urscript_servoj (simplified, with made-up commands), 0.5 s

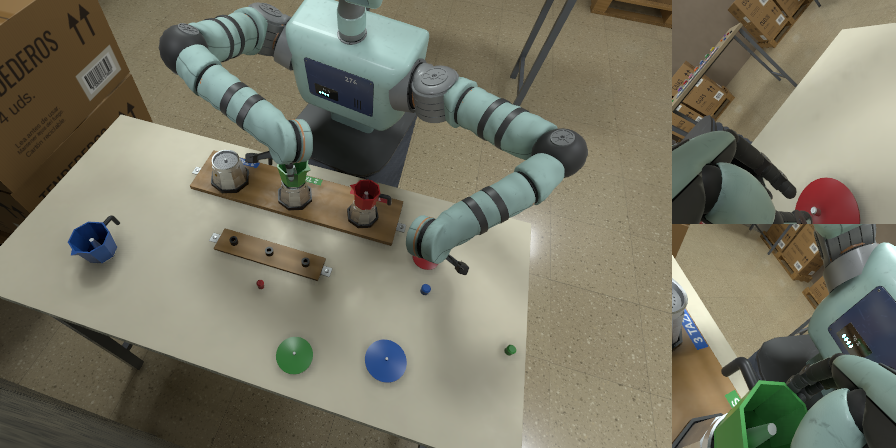R joints 123 29 -90 89 -80 124 13, 370 6 126, -1 -1 -100, -91 -42 1, 61, tips 12 4 104, 17 77 105, 3 78 105. L joints 94 92 -91 111 -103 126 -5, 367 365 38, 0 0 -100, 100 5 0, 6, tips 13 -26 104, 13 -53 105, 5 -37 62. Torso joints 166. Base. Camera 884 355 821, -50 -22 -83, -46 89 4
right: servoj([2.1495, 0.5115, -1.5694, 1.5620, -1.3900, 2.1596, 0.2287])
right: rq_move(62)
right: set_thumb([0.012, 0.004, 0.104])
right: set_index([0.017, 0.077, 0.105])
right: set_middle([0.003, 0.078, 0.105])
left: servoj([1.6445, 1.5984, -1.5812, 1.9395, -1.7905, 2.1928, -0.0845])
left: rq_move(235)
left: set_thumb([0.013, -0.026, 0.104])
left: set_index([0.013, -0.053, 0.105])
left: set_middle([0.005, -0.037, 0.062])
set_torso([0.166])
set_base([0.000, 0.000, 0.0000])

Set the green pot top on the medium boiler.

right: servoj([2.1015, 0.5435, -1.5360, 1.5762, -1.3455, 2.0877, 0.3999])
right: rq_move(108)
right: set_thumb([0.015, 0.045, 0.095])
right: set_index([0.017, 0.048, 0.101])
right: set_middle([0.003, 0.063, 0.103])
left: servoj([1.6447, 1.5974, -1.5812, 1.9386, -1.7905, 2.1933, -0.0845])
left: set_thumb([0.012, -0.026, 0.104])
left: set_index([0.012, -0.054, 0.105])
set_base([0.000, 0.000, -0.0003])
